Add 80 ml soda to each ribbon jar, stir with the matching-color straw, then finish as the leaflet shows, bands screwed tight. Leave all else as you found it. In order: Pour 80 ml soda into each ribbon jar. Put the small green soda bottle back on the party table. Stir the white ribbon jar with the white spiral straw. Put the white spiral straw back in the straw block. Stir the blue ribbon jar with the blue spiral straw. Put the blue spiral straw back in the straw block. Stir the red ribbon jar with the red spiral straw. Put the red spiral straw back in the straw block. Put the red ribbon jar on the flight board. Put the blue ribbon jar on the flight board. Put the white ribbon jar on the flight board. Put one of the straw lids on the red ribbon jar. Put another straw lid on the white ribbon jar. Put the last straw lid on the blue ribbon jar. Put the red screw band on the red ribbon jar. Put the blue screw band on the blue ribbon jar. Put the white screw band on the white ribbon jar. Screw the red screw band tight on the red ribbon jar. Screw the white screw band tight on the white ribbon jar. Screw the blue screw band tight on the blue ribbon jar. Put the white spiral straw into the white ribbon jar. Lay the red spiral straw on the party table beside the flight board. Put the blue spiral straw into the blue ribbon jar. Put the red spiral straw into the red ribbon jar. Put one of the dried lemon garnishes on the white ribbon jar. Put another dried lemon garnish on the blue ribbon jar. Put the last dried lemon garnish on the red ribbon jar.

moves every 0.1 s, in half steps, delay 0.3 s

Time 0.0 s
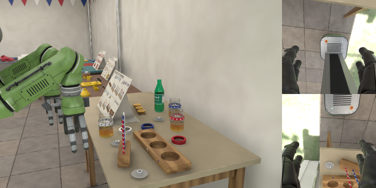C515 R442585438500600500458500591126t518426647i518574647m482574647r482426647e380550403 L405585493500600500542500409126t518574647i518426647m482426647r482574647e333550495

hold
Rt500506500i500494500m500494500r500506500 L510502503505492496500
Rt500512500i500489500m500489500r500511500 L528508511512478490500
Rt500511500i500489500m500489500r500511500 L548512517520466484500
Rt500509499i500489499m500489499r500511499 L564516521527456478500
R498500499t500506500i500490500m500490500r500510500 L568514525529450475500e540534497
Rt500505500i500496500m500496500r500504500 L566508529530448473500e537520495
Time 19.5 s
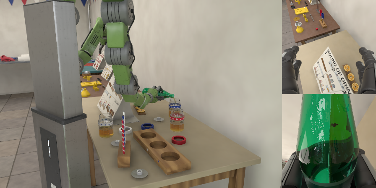C515 R527600650550500587501600500000t518492643i518503640m482506642r482496642e479561531 L446532671509564576599500489126t518574647i518426647m482426647r482574647e403544581

hold
hold
hold
R501496498
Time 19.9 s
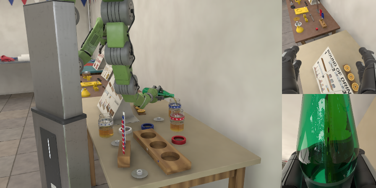C515 R527600650550500587501600500000t518492643i518503640m482506642r482496642e479561531 L446532671509564576599500489126t518574647i518426647m482426647r482574647e403544581

R501496498501500503500
hold
hold
hold
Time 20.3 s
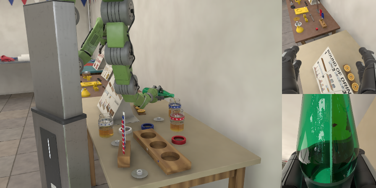C515 R527600650550500587500600500000t518492643i518503640m482506642r482496642e479561531 L446532671509564576599500489126t518574647i518426647m482426647r482574647e403544581

R498496499
R498498499
R498508499495500493500
R499518497488500484500
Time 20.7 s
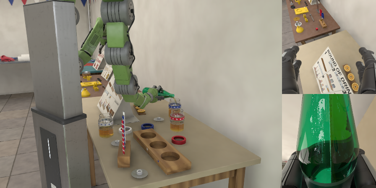C515 R527600650550500587500600500000t518492643i518503640m482506642r482496642e479561531 L446532671509564576599500489126t518574647i518426647m482426647r482574647e403544581

R499522497484500478500
R501518498484500478500
R499512497490500485500
R499502497496500495500
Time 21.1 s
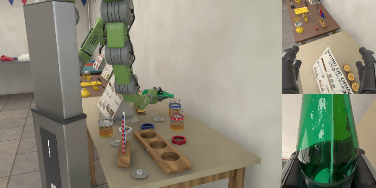C515 R527603650550501587508600494000t518492643i518503640m482506642r482496642e479561532 L446531671509564576599500489126t518574647i518426647m482426647r482574647e403544581

hold
hold
hold
hold
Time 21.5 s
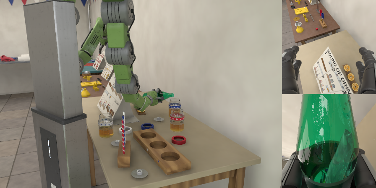C515 R527605650550502587517598488000t518492643i518503640m482506642r482496642e480560534 L446532671509564576599500489126t518574647i518426647m482426647r482574647e403544581

R500498500
hold
hold
R499498497
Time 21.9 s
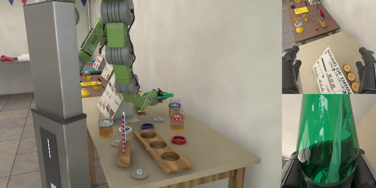C515 R527605650550502587516598488000t518492643i518503640m482506642r482496642e480560533 L446531671509564576599500489126t518574647i518426647m482426647r482574647e403544581

hold
hold
hold
hold
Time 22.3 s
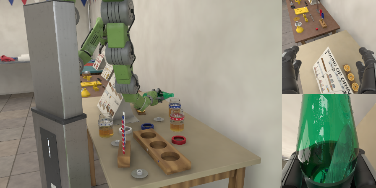C515 R527605650550502587516598488000t518492643i518503640m482506642r482496642e480560534 L446532671509564576599500489126t518574647i518426647m482426647r482574647e403544581

hold
hold
hold
hold
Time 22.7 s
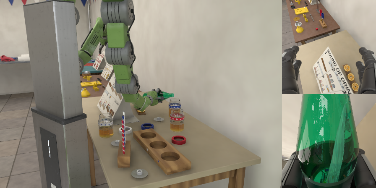C515 R527605650550502587516598488000t518492643i518503640m482506642r482496642e480560534 L446532671509564576599500489126t518574647i518426647m482426647r482574647e403544581

hold
hold
hold
hold
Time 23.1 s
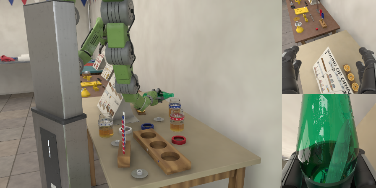C515 R527605650550502587516598488000t518492643i518503640m482506642r482496642e480560534 L446532671509564576599500489126t518574647i518426647m482426647r482574647e403544581

hold
hold
hold
hold
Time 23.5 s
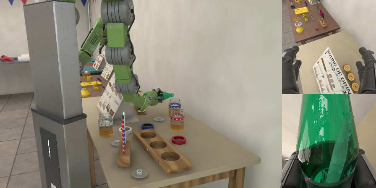C515 R527605650550502587516598488000t518492643i518503640m482506642r482496642e480560534 L446532671509564576599500489126t518574647i518426647m482426647r482574647e403544581

R503506495490500488500
R505512491482500474500
R503504477478502473500
R499490459476504476500
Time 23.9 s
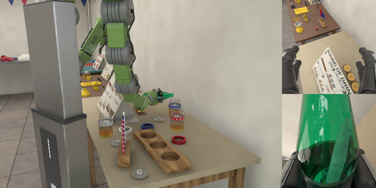C515 R527605650550502587518598487000t518492643i518503640m482506642r482496642e480560534 L446531671509564576599500489126t518574647i518426647m482426647r482574647e403544581

R493468437476506485500
R486444424480508494500
R482434420485508499500
R482434420484510500500
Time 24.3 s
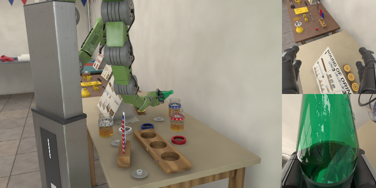C515 R528606643553507585535589470000t518492643i518503640m482506642r482496642e479561529 L446532671509564576599500489126t518574647i518426647m482426647r482574647e403544581

R483436421484510500500
R484438424485510499500
R486440424483512498500
R487450427482512495500
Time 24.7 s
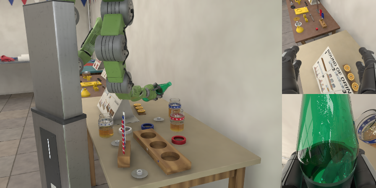C515 R524592626558518580534583456000t518492643i518503640m482506642r482496642e473553508 L446531670509564576599500489126t518574647i518426647m482426647r482574647e403544581

R493488446483512484500
R502530467488514476500
R523558483505520482500
R546570491523526494500
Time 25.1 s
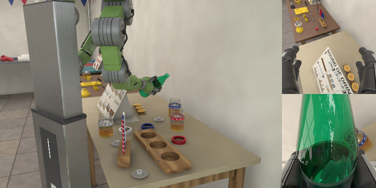C515 R521582610564526572533576443000t518492643i518503640m482506642r482496642e471539494 L446531670509564576599500489126t518574647i518426647m482426647r482574647e403544581

R559574491536528505500
R561572487540526510500
R554562488537524511500
R546548491531520510500
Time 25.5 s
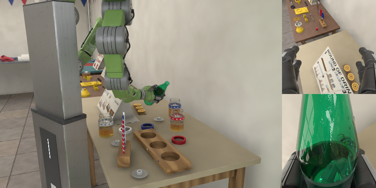C515 R529594606577514562531577444000t518492643i518503640m482506642r482496642e473547498 L446531670509564576599500489126t518574647i518426647m482426647r482574647e403544581

R532532492521514507500
R518520492513508505500
R507508495e500514504 Le500498500
Re499512497
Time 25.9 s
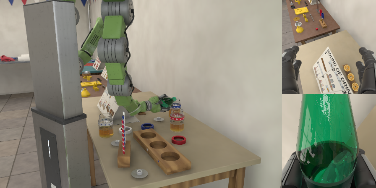C515 R540606604585504552518591462000t518492643i518503640m482506642r482496642e474557510 L446532671509564576599500489126t518574647i518426647m482426647r482574647e403544581

R499498497
hold
R500498500502502501500
R499496502507502504500
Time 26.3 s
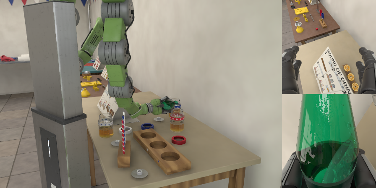C515 R542608603587503550517592465000t518492643i518503640m482506642r482496642e474559512 L446531670509564576599500489126t518574647i518426647m482426647r482574647e403544581

R497492501512500507500
R497486501519500510500
R496482503523500512500
R496486503519500510500
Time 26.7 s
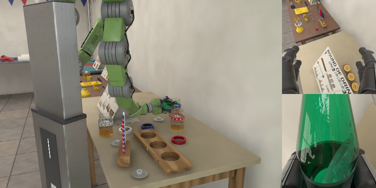C515 R542608604587503549515594468000t518492643i518503640m482506642r482496642e474559513 L446531671509564576599500489126t518574647i518426647m482426647r482574647e403544581

R497490501512500507500
hold
R498498499502500501500
hold
